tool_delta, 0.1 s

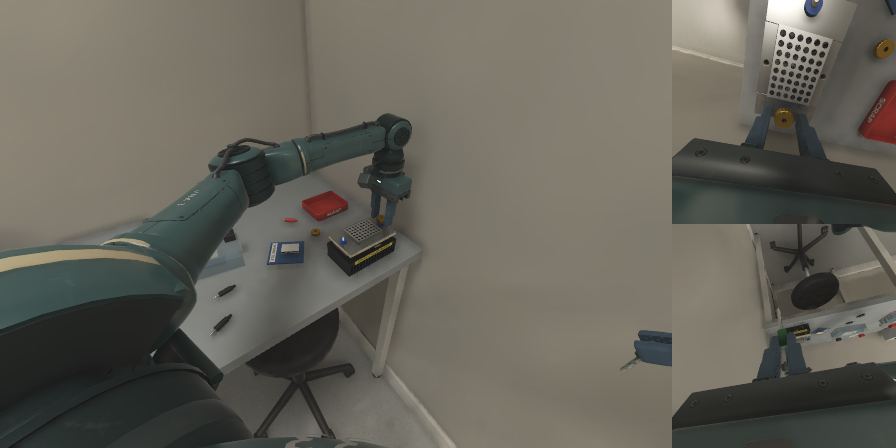R 341 266 136, -42 71 56, -81 -2 -59, 10. L 114 365 517, 1 100 0, -59 1 81, 35. Base. Head 36 37. Camera 456, 0 60 80, 100 0 0

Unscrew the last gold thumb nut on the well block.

R500500500500500500490 L500500500500500500480 B500500500
